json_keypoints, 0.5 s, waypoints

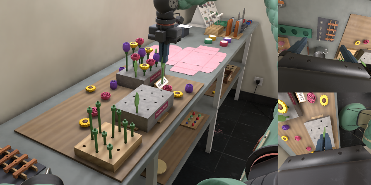R 558 -184 217, -1 1 -100, -100 -8 1, 4. L 767 416 280, 0 0 -100, 0 -100 0, 110. Camera 102 621 565, 51 -72 -47, -82 -58 0
{"right": {"points": [558.5, -184.3, 336.7, 569.7, -182.6, 216.7, 545.8, -184.4, 216.8]}, "left": {"points": [767.6, 416.3, 399.6, 767.2, 351.4, 279.5, 767.3, 481.4, 279.6]}}

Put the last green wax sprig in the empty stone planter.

{"right": {"points": [570.3, -204.2, 322.8, 579.9, -203.4, 202.7, 560.0, -205.1, 202.8]}, "left": {"points": [766.4, 417.8, 400.5, 766.2, 352.9, 280.5, 766.4, 482.9, 280.6]}}
